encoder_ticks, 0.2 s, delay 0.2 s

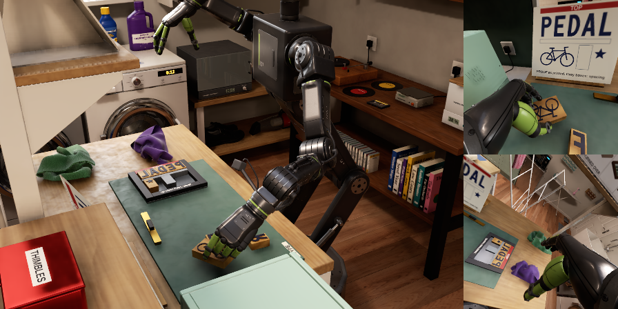R joints 120 9 -79 96 -96 101 -95, 425 53 398, 0 0 -100, 100 0 0, 96, tips 15 -12 123, 21 106 124, 4 106 125, -13 107 122, -28 104 102. L joints 21 43 31 63 52 -66 4, 506 619 59, 34 -40 -85, -79 -61 -3, 33, tips 15 -13 124, 15 -78 125, 6 -43 69, -10 -40 62, -21 -40 55. Torso joints 458. Base. Camera 790 1551 788, -30 -84 -44, -94 34 -2
3408,2154,1155,3136,951,3195,967,96,15,-12,123,21,106,124,4,106,125,-13,107,122,-28,104,102,2287,2534,2400,2766,2637,1297,2093,33,15,-13,124,15,-78,125,6,-43,69,-10,-40,62,-21,-40,55,458,0,0,2048

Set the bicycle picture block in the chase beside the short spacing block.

3407,2154,1154,3136,950,3195,967,96,15,-12,123,21,106,124,4,106,125,-13,107,122,-28,104,102,2171,2394,2407,3166,2389,1197,2461,18,16,-31,122,16,-60,122,6,-43,65,-10,-41,58,-21,-40,53,458,0,0,2048
